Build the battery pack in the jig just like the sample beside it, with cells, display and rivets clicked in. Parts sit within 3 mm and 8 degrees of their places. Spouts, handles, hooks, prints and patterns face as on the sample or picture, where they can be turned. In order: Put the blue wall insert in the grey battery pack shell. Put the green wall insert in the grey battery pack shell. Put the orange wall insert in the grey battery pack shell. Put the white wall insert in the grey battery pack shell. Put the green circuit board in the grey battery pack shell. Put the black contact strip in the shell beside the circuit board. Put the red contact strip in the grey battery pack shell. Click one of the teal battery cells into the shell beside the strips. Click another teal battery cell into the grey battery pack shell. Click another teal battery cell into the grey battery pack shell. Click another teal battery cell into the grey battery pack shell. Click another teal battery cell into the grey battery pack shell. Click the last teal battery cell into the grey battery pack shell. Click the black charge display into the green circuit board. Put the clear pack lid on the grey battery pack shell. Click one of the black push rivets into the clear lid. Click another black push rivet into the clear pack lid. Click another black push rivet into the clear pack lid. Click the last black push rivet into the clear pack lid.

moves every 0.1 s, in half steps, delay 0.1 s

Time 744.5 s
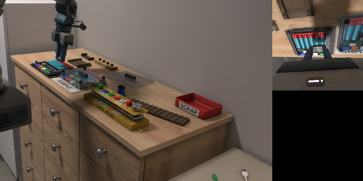C521 R423596574486599506561513422033e409474514

R470516489
R487510494
hold
R497500500
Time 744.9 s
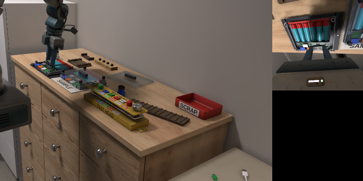C521 R415599571483598506560516422033e408474514

hold
hold
R501506499
R501514499
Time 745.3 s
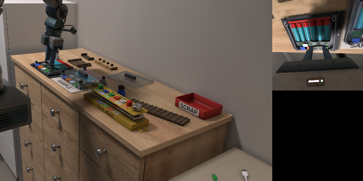C521 R414599571483598506560516422033e408474514

R500518500
R499518499
R499514499
R500508500
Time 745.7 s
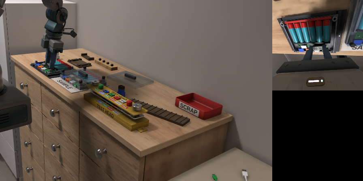C521 R414603571483598506560516422033e409475516

R499504499
R496502496
R494500495
hold
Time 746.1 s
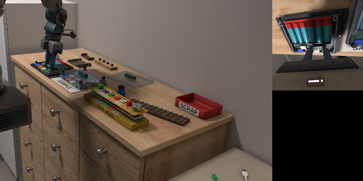C521 R414604571483598507560516422033e409476516

hold
R499502499
R497502503
R496502507
